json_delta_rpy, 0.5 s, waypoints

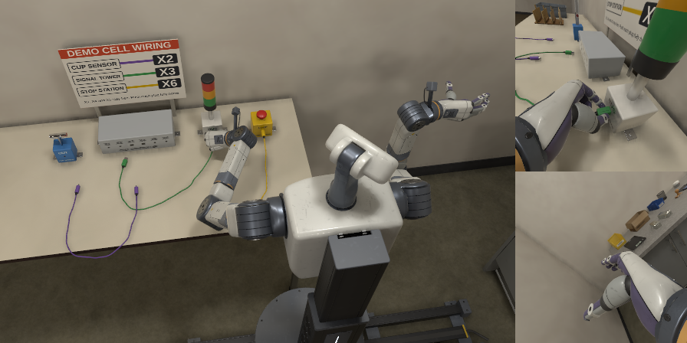R 378 -483 501, 76 -64 -14, -64 -77 4, 96, tips 15 -12 123, 21 106 124, 4 106 125, -13 107 122, -28 104 102. L 693 293 45, 67 1 -74, 1 -100 0, 1, tips 17 -36 123, 17 -61 125, 7 -45 63, -10 -43 56, -22 -42 50. Base. Camera -635 341 1647, 57 -10 -81, -15 -99 1

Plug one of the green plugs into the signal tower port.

{"right": {"position": {"x": -0.5, "y": -0.2, "z": 0.0}}, "left": {"position": {"x": -5.4, "y": 0.2, "z": 10.4}, "rotation": {"roll": 0.0, "pitch": 0.0, "yaw": 0.1}, "grip": 0.26, "thumb": {"thumb_x": -1.0, "thumb_y": 18.7, "thumb_z": 0.3}, "index": {"index_x": -0.9, "index_y": -16.7, "index_z": 0.3}, "middle": {"middle_x": 0.0, "middle_y": 1.0, "middle_z": 6.0}, "ring": {"ring_x": 0.0, "ring_y": 2.0, "ring_z": 4.0}, "little": {"little_x": 0.0, "little_y": 1.0, "little_z": 3.0}}, "base": {"forward": 0.1, "left": 0.0, "turn_left": 0.0}}
